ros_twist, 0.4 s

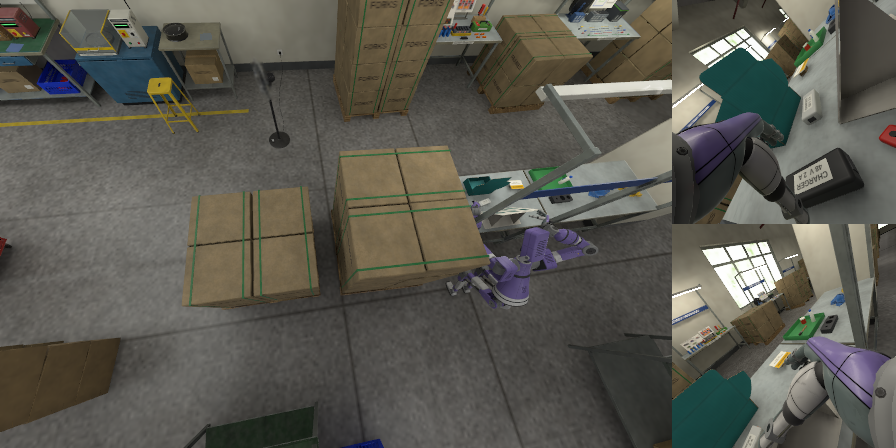R 485 -248 359, 81 26 -52, 29 -96 -3, 96, tips 15 -12 123, 21 106 124, 4 106 125, -13 107 122. L 722 102 103, 32 -7 -95, -54 81 -24, 96, tips 15 12 123, 21 -106 124, 4 -106 125, -13 -107 122. Base. Camera 36 1743 2059, 35 -13 -93, -18 -98 6

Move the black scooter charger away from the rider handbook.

right_twist: {linear: {x: 0.000, y: 0.000, z: 0.000}, angular: {x: 0.00, y: 0.00, z: 0.00}}
right_gripper: {position: 0.096}
right_thumb: {thumb_x: 0.000, thumb_y: 0.000, thumb_z: 0.000}
right_index: {index_x: 0.000, index_y: 0.000, index_z: 0.000}
right_middle: {middle_x: 0.000, middle_y: 0.000, middle_z: 0.000}
right_ring: {ring_x: 0.000, ring_y: 0.000, ring_z: 0.000}
left_twist: {linear: {x: 0.027, y: -0.021, z: -0.060}, angular: {x: 0.16, y: -0.17, z: -0.34}}
left_gripper: {position: 0.096}
left_thumb: {thumb_x: 0.000, thumb_y: 0.000, thumb_z: 0.000}
left_index: {index_x: 0.000, index_y: 0.000, index_z: 0.000}
left_middle: {middle_x: 0.000, middle_y: 0.000, middle_z: 0.000}
left_ring: {ring_x: 0.000, ring_y: 0.000, ring_z: 0.000}
cmd_vel: {linear: {x: 0.000, y: 0.000}, angular: {z: 0.000}}
